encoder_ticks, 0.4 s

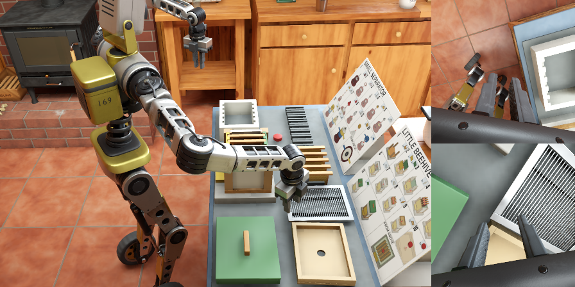R joints 106 97 -124 87 -87 66 -116, 328 -575 906, 13 4 -99, 95 27 13, 40. L joints 116 42 -112 112 -74 79 95, 401 160 1054, 0 0 -100, 50 -86 0, 18. Torso joints 463. Base. Camera -315 -1277 1877, 38 69 -61, 87 -50 -4
3259,3152,639,3039,1055,2794,723,40,3365,2529,770,3326,1207,2948,3128,18,463,0,0,2048

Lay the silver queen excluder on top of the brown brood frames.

3200,3115,602,2996,1099,2698,709,40,3364,2529,769,3327,1206,2947,3129,18,464,0,0,2048
